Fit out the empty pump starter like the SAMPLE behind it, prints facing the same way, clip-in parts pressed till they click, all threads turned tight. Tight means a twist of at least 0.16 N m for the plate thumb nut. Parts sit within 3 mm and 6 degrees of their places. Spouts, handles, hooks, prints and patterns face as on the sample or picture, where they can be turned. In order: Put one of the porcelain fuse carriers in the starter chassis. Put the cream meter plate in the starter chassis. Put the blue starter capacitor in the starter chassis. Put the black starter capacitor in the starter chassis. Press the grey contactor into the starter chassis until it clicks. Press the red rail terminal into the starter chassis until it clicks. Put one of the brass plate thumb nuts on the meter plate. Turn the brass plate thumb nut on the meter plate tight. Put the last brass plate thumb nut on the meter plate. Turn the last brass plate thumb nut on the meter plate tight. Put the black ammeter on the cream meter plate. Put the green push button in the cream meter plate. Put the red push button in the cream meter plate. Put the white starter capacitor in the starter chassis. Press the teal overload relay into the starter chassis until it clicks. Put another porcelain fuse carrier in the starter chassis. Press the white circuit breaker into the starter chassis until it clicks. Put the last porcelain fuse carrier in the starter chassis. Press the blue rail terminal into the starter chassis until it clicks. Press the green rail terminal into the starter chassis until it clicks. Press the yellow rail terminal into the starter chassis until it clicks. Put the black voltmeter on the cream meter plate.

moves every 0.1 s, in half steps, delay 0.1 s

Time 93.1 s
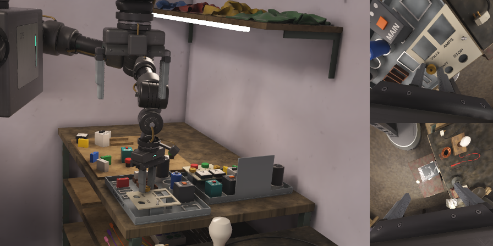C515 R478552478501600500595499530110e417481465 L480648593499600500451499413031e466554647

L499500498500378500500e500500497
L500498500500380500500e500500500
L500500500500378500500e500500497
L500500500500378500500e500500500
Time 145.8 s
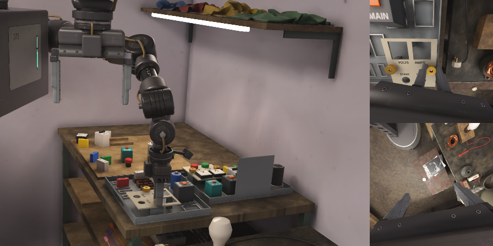C515 R461552463501600500599500516110e399481458 L491648571500600500516500401023e469547620

L497500502500540500500
L497500502500556500500e500498503
L497500502500586500500e500498503
L497498502500592500500e501502504
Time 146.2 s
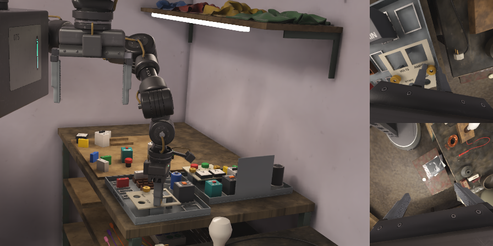C515 R461552462501600500599500516110e399481458 L491648571500600500481500402023e469546620

L497498502500572500500
L497498502501550502500
L498498504501542502500e498502501
L498498504500540500500
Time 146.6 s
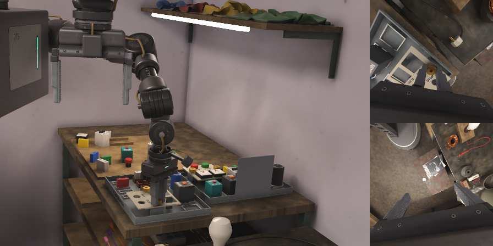C515 R461552462500600500599500516110e399481458 L491648571500600500437500422023e469546620

L498498504500538500500
L498500504500556500500e501500502
L498500504501586502500e498504501
L498500504501610502500e498502501
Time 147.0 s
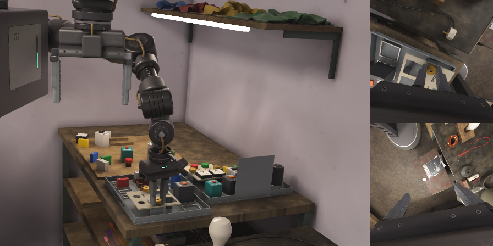C515 R461552462501600500599500517110e399481458 L491648571500600500414500450023e469546620

L498500504500618500500e501498502
L498500504500602500500e502506503
L500498503500574500500
L500498503500552500500
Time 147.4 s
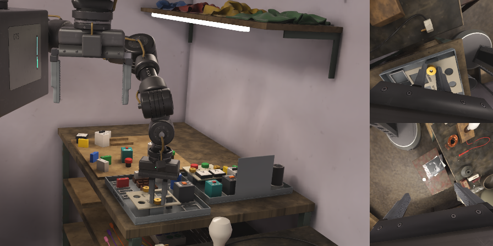C515 R461552462501600500599499516110e399481458 L490648571500600500402500522023e470547620

L501498504500540500500e501498502
L501498504500538500500e502506503
L501498504500538500500
L501500504500556500500
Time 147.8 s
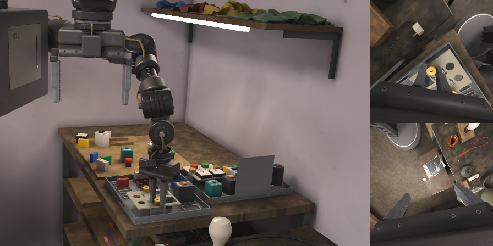C515 R461552462501600500599500516110e399481458 L490648571500600500413500550023e470547620

L501500504502586499500
L501500504502588499510
L501500504502556499508
L501498504500524500500
